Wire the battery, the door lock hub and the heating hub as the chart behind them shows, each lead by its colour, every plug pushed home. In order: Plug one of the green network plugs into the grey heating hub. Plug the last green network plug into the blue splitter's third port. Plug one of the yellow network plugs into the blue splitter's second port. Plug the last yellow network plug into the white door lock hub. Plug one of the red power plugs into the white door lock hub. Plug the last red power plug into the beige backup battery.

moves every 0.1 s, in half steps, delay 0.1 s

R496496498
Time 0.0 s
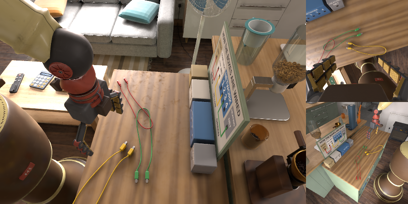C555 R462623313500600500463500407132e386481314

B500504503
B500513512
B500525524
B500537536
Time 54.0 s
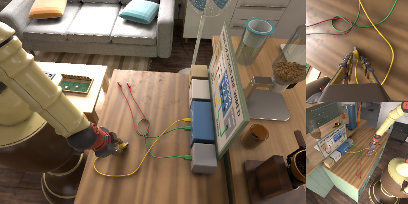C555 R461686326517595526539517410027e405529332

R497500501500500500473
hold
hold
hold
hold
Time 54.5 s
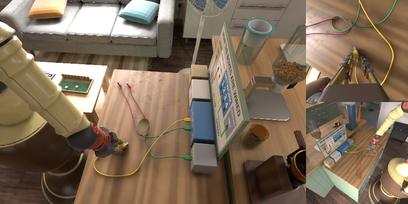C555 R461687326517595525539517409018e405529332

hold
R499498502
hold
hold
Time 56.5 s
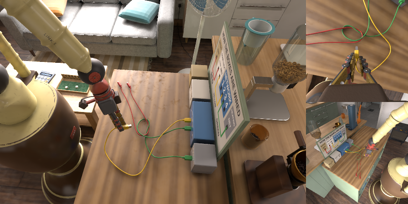C555 R463674347519596480529476407013e394518359

R505486558464510496500e524516565
R519486570456510494500e542526583
R535490575453512492500e560546596
R559492576451512491500
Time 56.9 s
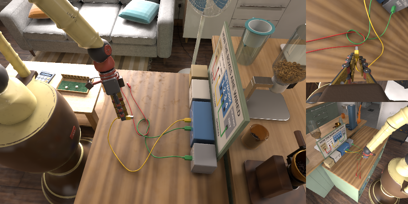C555 R468671361520585452521448417013e402523375

R580500568453510492500
R596506563455510491500
R605510558458510491500
R606512556458508491500
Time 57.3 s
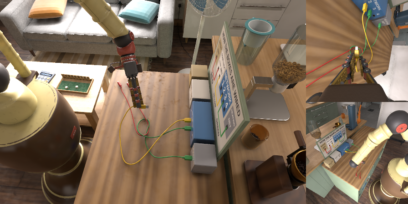C555 R487672375519564426512423437013e421541396

R603512553458506491500
R599512548460504491500
R595512542462504490500
R588516534462502490500
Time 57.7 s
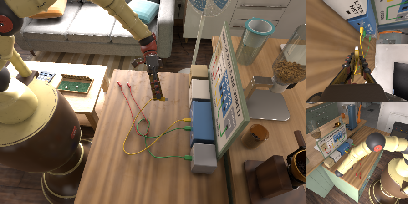C555 R508675386518540410504408460013e437567410

R576522522463502493500
R566526510467502495500
R552524499470500497500
R537522492477500498500
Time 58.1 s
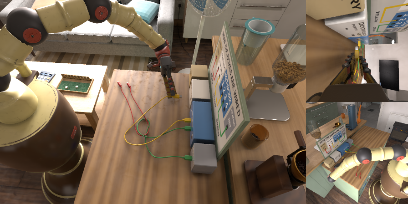C555 R522679391517517403499401483013e447594416

R523516489485500499500
R512510490491500500500
R504502493
hold
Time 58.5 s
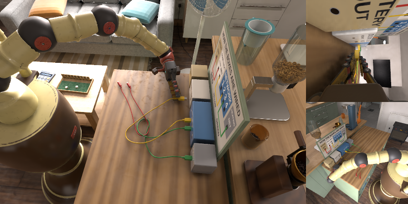C555 R526682390517509402499400491013e449603416

R499496497500500500500
hold
R499498497
R502496496
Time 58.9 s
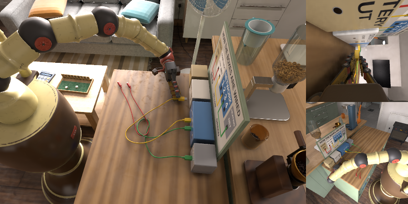C555 R526682390517508402499400491013e449603416

R507496495
R509496495
R509496495
R509496495
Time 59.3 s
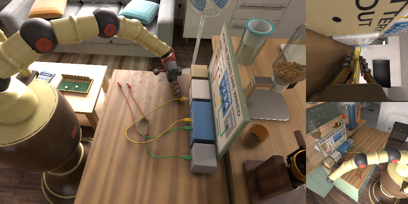C555 R528682389517508402499400491013e450605416

R509496495
R508496497
R508496497
R508496497
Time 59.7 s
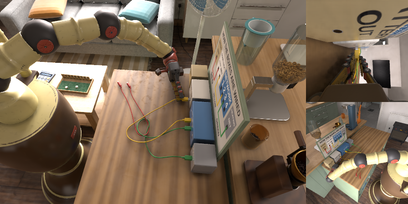C555 R530682389517508402499400491013e451606415

R511496496
R515496496
R516496495
R516498495
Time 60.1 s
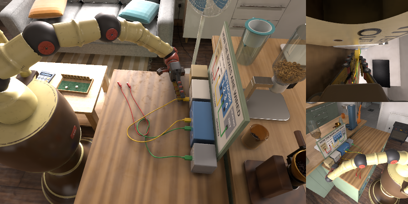C555 R532682389516508402499400492013e451609415

R518498495
R521496494
R521496494
R499498497500498500500
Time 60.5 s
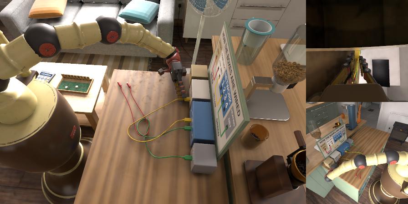C555 R533682389515508401499400492013e452611414

hold
hold
R499496497503498499500
hold
